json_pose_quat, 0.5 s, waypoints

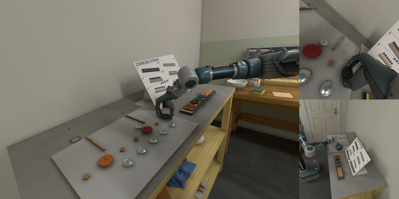R 523 -349 24, 1 0 -100, 98 -21 1, 42, tips 15 16 124, 24 73 126, 6 74 126, -10 40 66, -21 39 59. Base. Camera 283 194 352, 47 -80 -37, -88 -47 -9
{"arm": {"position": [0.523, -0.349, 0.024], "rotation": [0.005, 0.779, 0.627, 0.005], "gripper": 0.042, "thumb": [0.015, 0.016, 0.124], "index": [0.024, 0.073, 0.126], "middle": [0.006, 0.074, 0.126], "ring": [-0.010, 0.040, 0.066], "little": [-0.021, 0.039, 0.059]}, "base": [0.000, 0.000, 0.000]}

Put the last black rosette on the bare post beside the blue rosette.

{"arm": {"position": [0.524, -0.349, 0.024], "rotation": [0.007, 0.779, 0.627, 0.005], "gripper": 0.025, "thumb": [0.016, 0.029, 0.123], "index": [0.023, 0.068, 0.124], "middle": [0.006, 0.068, 0.123], "ring": [-0.010, 0.040, 0.063], "little": [-0.020, 0.039, 0.056]}, "base": [0.000, -0.001, -0.001]}
